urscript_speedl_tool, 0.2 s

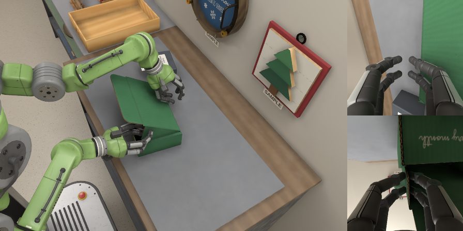R -60 782 510, 83 31 46, -47 -4 88, 0, tips 18 -4 144, 18 10 147, -18 10 147, -18 -3 145. L 28 797 695, 45 89 0, -86 44 -26, 13, tips 18 15 146, 18 -14 147, -18 -14 146, -18 15 147. Base. Camera 904, 2 80 60, 100 -3 0

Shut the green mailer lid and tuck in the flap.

speedl(in_tool([0.000, 0.000, 0.000, 0.00, 0.00, 0.00]), a=5) # right
rq_move(255) # right
set_thumb([0.000, 0.000, 0.000]) # right
set_index([0.000, 0.000, 0.000]) # right
set_middle([0.000, 0.000, 0.000]) # right
set_ring([0.000, 0.000, 0.000]) # right
speedl(in_tool([0.004, 0.047, 0.066, -0.04, 0.10, -0.19]), a=5) # left
rq_move(228) # left
set_thumb([0.000, 0.000, 0.000]) # left
set_index([0.000, 0.000, 0.000]) # left
set_middle([0.000, 0.000, 0.000]) # left
set_ring([0.000, 0.000, 0.000]) # left
set_base([0.000, 0.000, 0.00])
